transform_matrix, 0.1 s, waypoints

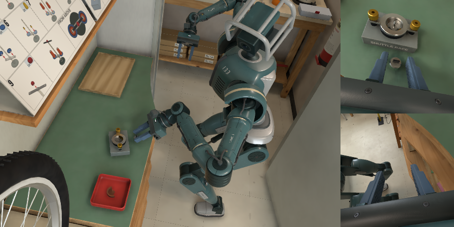R 291 -197 91, 9 81 -57, 99 -10 1, 50. L 451 302 28, 76 22 -61, 27 -96 0, 34. Base. Camera 361 1105 1009, -2 -70 -72, -99 -8 11
right matrix: 0.050 0.995 0.090 0.291 0.572 -0.103 0.814 -0.197 0.819 0.011 -0.574 0.091; gripper: 0.050
left matrix: 0.590 0.274 0.759 0.451 0.167 -0.962 0.217 0.302 0.790 -0.001 -0.614 0.028; gripper: 0.034
base: 0.000 0.000 0.000

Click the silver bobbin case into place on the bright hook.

right matrix: 0.054 0.994 0.091 0.292 0.564 -0.106 0.819 -0.196 0.824 0.008 -0.567 0.090
left matrix: 0.595 0.270 0.757 0.451 0.161 -0.963 0.216 0.303 0.788 -0.007 -0.616 0.026
